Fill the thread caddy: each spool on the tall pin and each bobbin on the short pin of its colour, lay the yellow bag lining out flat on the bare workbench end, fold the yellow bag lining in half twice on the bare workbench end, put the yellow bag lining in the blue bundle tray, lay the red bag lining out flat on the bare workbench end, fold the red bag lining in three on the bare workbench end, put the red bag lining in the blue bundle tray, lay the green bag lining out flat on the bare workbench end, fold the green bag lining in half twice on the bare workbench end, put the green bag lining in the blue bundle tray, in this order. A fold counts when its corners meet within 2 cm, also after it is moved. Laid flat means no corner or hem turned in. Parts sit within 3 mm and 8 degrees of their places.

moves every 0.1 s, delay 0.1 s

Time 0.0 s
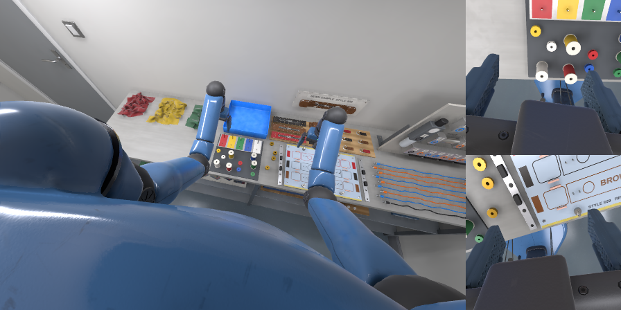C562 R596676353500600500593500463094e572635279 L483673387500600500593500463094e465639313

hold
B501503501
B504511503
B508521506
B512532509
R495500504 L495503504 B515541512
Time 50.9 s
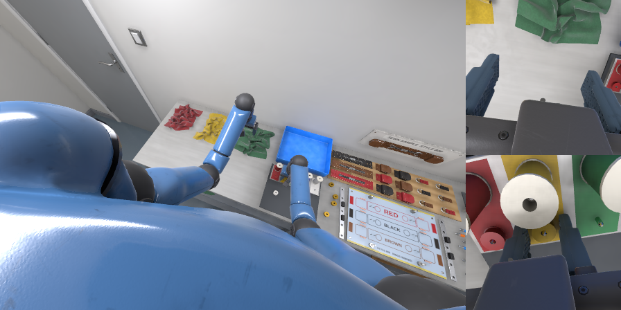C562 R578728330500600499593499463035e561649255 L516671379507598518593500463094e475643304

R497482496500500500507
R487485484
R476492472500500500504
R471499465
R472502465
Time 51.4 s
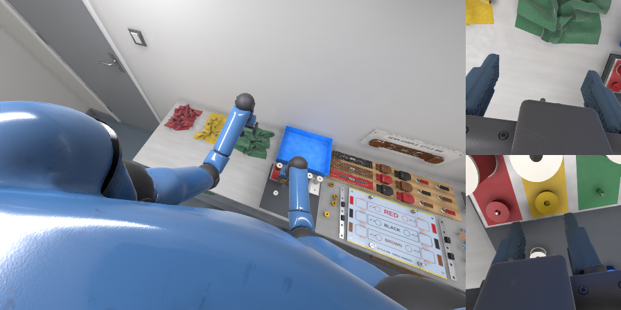C562 R571722322501600500593499463046e556652242 L516671379507598518593500463094e475643304

R478504473
R486505483
R493504492
hold
hold
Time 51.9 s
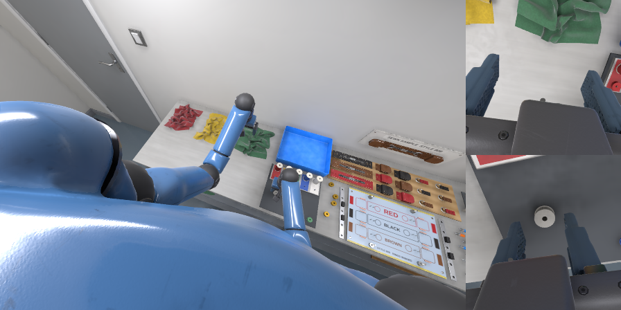C562 R562724312501600500593499463046e555653233 L516671379507598518593500463094e475643304

hold
R501507498
R502515498
R501518499
R500515500
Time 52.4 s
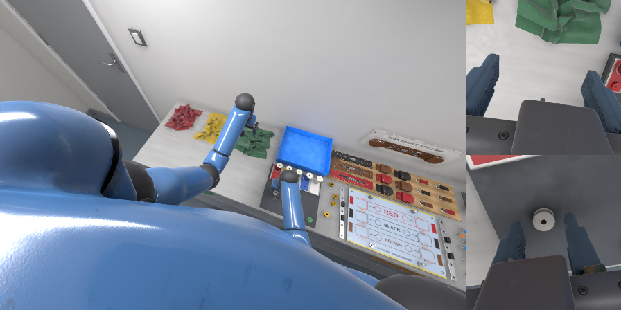C562 R563730311500600499593499463046e555653234 L516671379507598518593500463094e475643304

R500509500
hold
hold
R500499500501500500464
hold
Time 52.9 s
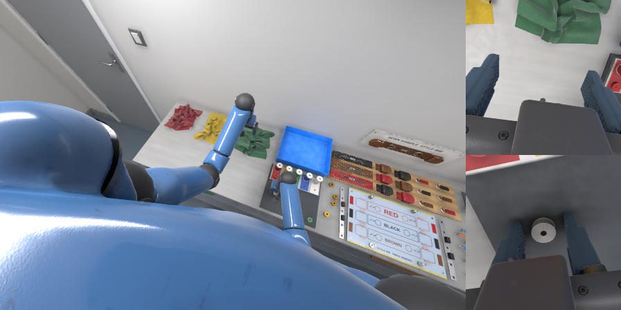C562 R563732311500600500593500463046e555653234 L516671379507598518593500463094e475643304

hold
hold
hold
hold
hold
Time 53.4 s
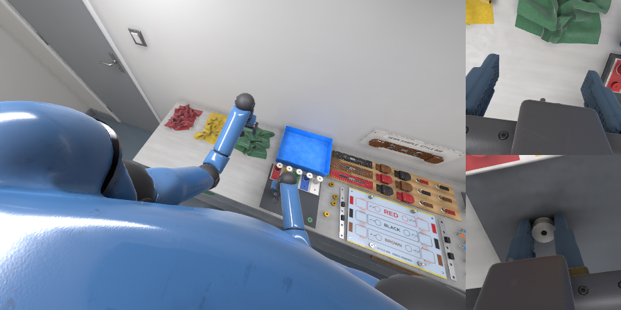C562 R563732311500600500593500463025e555653234 L516671379507598518593500463094e475643304

hold
R501490500
R505481500
R519479501
R533482502
R542489503
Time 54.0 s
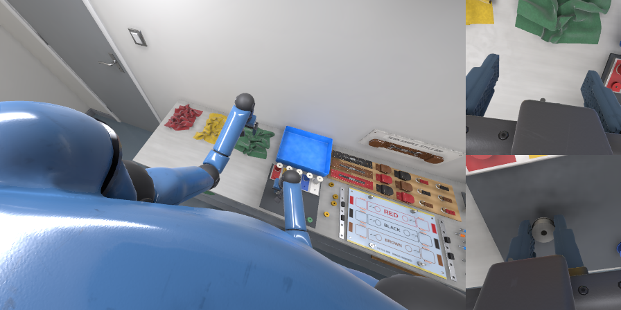C562 R568724312500600500593500463025e556653234 L517671379507598518593500463094e475643304

R546496503
R548499503
R548500503
R548500503
R547499503
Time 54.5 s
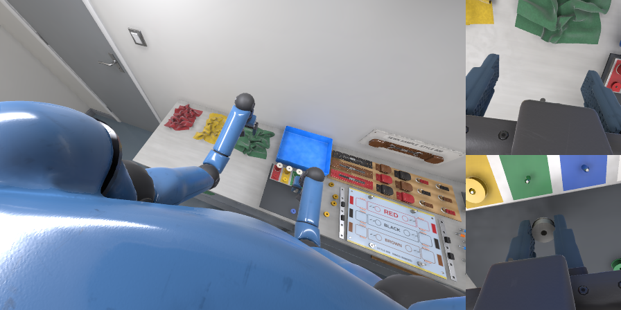C562 R597723313500600500593500463025e562652242 L516671379507598518593500463094e475643304

R546499503
R544500503
R535500503
R523499502
R511499500
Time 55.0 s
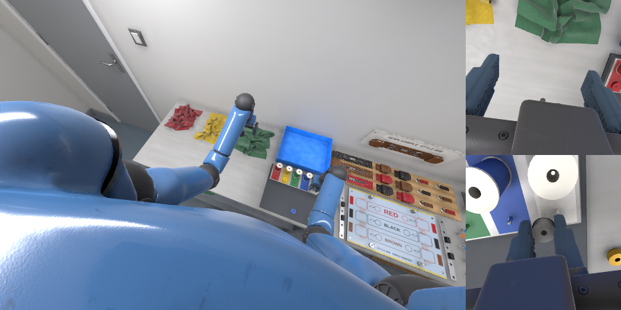C562 R616723314500600500593500463025e571649251 L516671379507598518593500463094e475643304

hold
hold
hold
hold
hold
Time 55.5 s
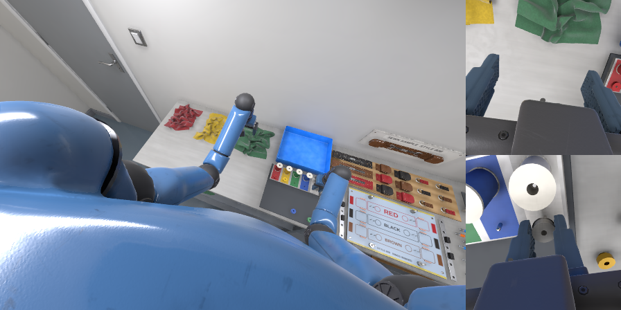C562 R618723314500600500593500463025e572648251 L516671379507598518593500463094e475643304

R501503500
R502506500
R502507501
R500508500
R500509500
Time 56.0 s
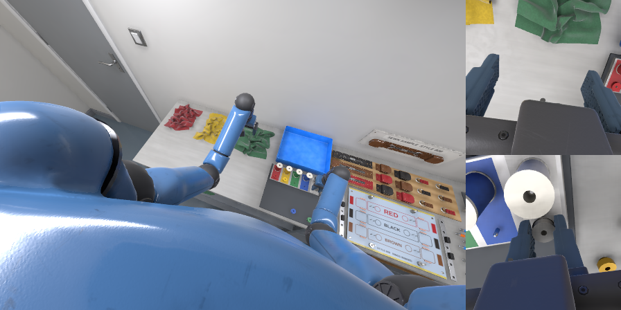C562 R618726314500600500593500463025e572648252 L516671379507598518593500463094e475643304

R500509500
R500505500
hold
hold
R500500500500500500510
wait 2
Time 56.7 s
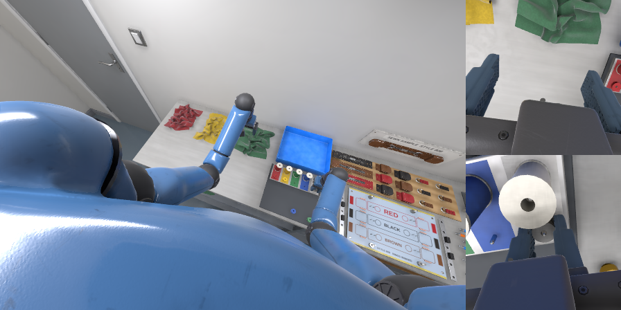C562 R619728315500600500593500463025e573648253 L516671379507598518593500463094e475643304

hold
hold
hold
R499495499
R499485499
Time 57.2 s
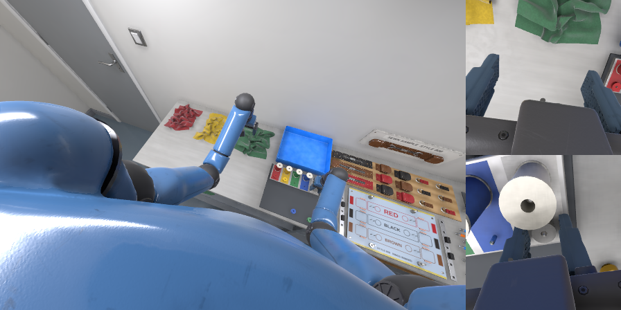C562 R618727314500600500593500463035e572648252 L516671379507598518593500463094e475643304

R497480492500500500503
R492481479
R486488466500500500506
R483495459
R481499455499500500503
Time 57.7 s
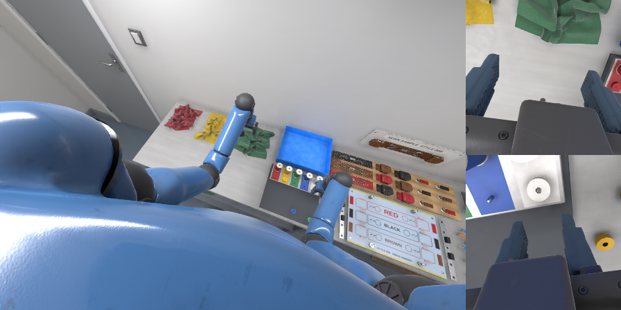C562 R613720302501600500593500463041e564652239 L516671379507598518593500463094e475643304

R481500454
R482502455
R482506457
R485508464
R490509475
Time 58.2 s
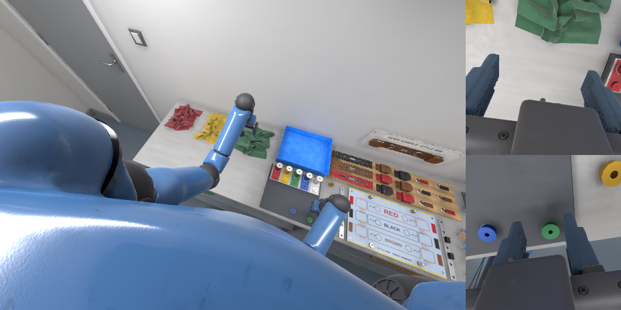C562 R603722278501600500593499463044e548653221 L516671379507598518593500463094e475643304

R494508486500500500503
R498504495
hold
R500500500
hold
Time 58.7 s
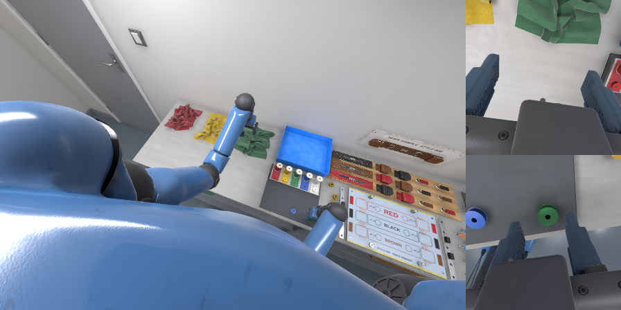C562 R602724275500600500593499463047e546652218 L516671379507598518593500463094e475643304

hold
hold
R503507500
R505515499
R504518499
R502516500
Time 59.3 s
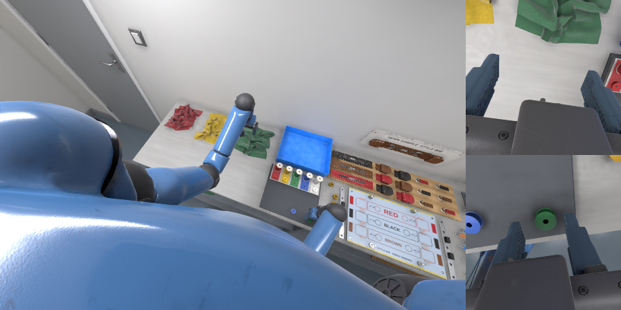C562 R603728274500600500593500463047e547653220 L516671379507598518593500463094e475643304

R500509500
hold
hold
R500500500500500500463
hold
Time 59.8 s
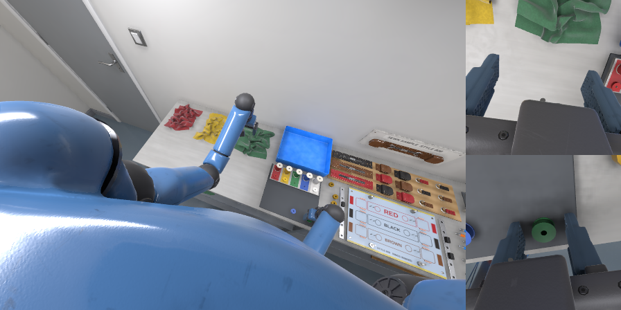C562 R603732274501600500593499463047e548653221 L516671379507598518593500463094e475643304

hold
hold
hold
hold
hold
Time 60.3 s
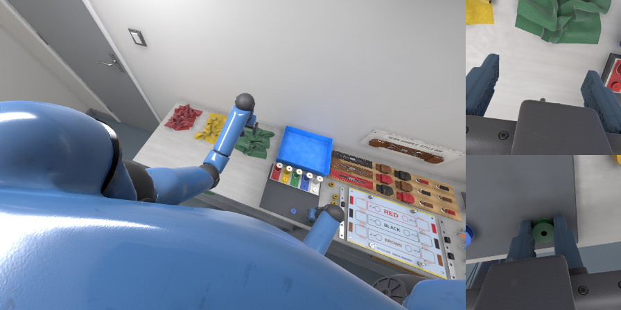C562 R603732274500600500593500463023e548653221 L516671379507598518593500463094e475643304

hold
R499488502
R498477507
R494478522
R490484539
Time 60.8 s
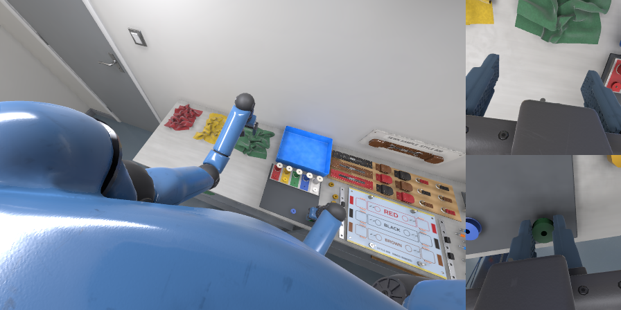C562 R602726277501600500593499463023e548653221 L516671379507598518593500463094e475643304

R489491548
R488498551
R487500552
R487500552
R487500551
